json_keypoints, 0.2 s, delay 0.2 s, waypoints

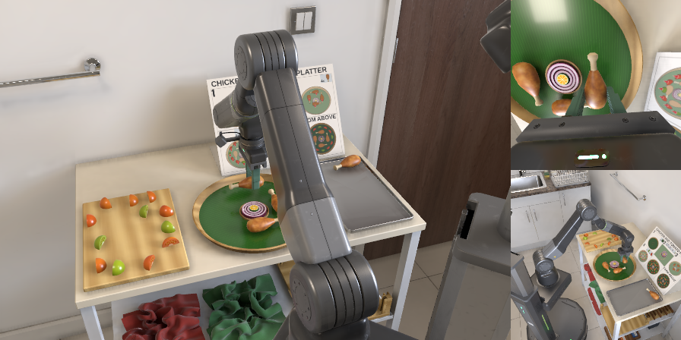R 462 -432 63, 0 0 -100, 74 -67 0, 40. Base. Camera -109 560 866, 41 -72 -56, -87 -49 -1
{"arm": {"points": [461.9, -432.2, 182.9, 439.5, -412.2, 62.9, 483.9, -452.7, 62.9]}, "base": [0.0, 0.0, 0.000]}

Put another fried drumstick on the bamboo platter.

{"arm": {"points": [470.3, -428.0, 176.8, 448.4, -409.5, 56.9, 491.6, -446.7, 56.8]}, "base": [1.1, 0.3, 0.000]}
